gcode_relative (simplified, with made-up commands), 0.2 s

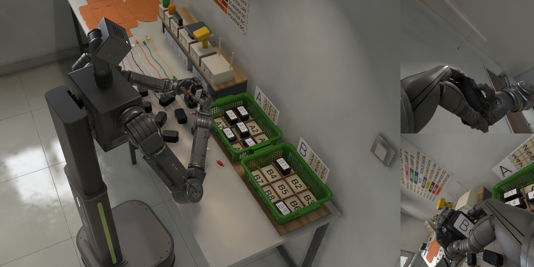R 461 -9 1065, 0 100 0, 97 0 -26, 47, tips 13 9 105, 17 68 105, 3 69 105, -11 68 102, -23 66 92. L 455 4 1063, 0 -100 -1, -26 1 -97, 81, tips 14 13 103, 18 -87 104, 3 -86 105, -10 -85 102, -23 -76 91. Base. Camera -399 -1187 2370, 41 55 -73, 81 -59 1

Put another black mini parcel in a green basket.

T1 G91 G1 X0.0 Y0.0 Z0.0 A0.0 B0.0 C0.0 S31.0
T1 M100 (thumb) 0.0 3.5 -1.1
T1 M100 (index) 0.0 -3.5 -0.7
T1 M100 (middle) -0.5 -3.2 -0.2
T2 G91 G1 X-0.1 Y-0.2 Z0.6
T2 M100 (thumb) -0.4 4.2 -2.4
T2 M100 (index) 0.1 -2.9 -0.3
T2 M100 (middle) 0.1 -3.3 -0.1
T2 M100 (ring) 0.1 -1.3 -0.3
T2 M100 (little) 0.4 -2.6 -0.7
